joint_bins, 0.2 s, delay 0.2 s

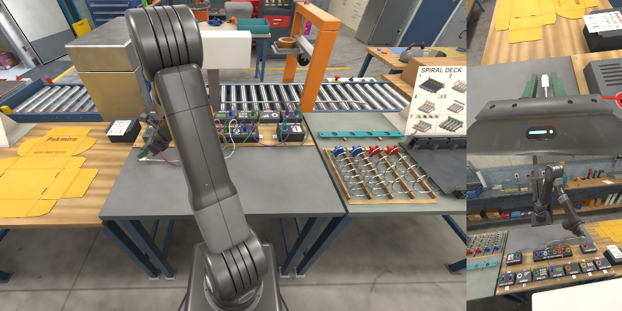R joints -28 40 87 66 47 -107, 481 363 902, 1 77 -64, 100 -1 0, 28. Torso joints 408. Base. Head 0 45. Camera -87 1 1452, 71 0 -71, 0 -100 0

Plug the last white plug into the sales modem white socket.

129 133 128 131 128 121 64 128 128 128 128 128 128
